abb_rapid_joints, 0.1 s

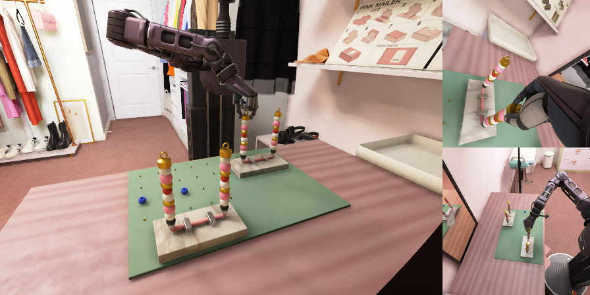R joints 117 55 -118 122 87 -42 20, 450 -109 197, 0 0 -100, 66 75 0, 9, tips 14 26 105, 12 58 105, 6 38 63, -8 34 55, -18 33 49. Torso joints 661. Base. Camera 992 -435 370, -83 38 -41, 41 91 1
MoveAbsJ [116.7,55.5,-118.2,122.5,87.4,-41.9,19.7], vmax, fine, tool0;
g_MoveTo 9.2;
Set_thumb [14.2,26.3,104.9];
Set_index [12.3,58.3,105.0];
Set_middle [5.7,37.8,62.9];
Set_ring [-8.0,34.1,55.4];
Set_little [-17.9,33.2,49.4];
Set_torso [660.9];
Set_base [0.0,0.0,0.0];

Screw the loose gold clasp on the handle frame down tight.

MoveAbsJ [116.7,55.5,-118.2,122.5,87.4,-41.9,19.8], vmax, fine, tool0;
g_MoveTo 16.0;
Set_thumb [13.7,21.7,104.9];
Set_index [11.7,62.7,105.0];
Set_ring [-8.0,34.1,55.6];
Set_little [-17.8,33.2,49.4];
Set_base [-0.1,0.0,0.0];
